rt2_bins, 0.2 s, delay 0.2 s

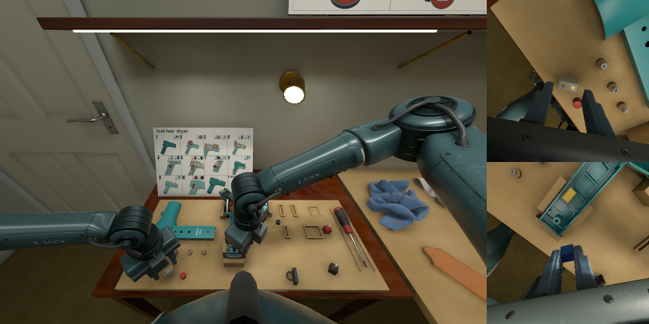R 325 -9 845, 0 0 -100, 81 -58 0, 17. L 289 217 789, 0 0 -100, 73 -69 0, 40. Base. Head 0 38. Camera 116 0 1290, 79 0 -61, 0 -100 0

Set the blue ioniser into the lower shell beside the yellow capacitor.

0 143 136 124 127 127 173 255 128 128 128 128 128 128 163 128 128 128 128 128
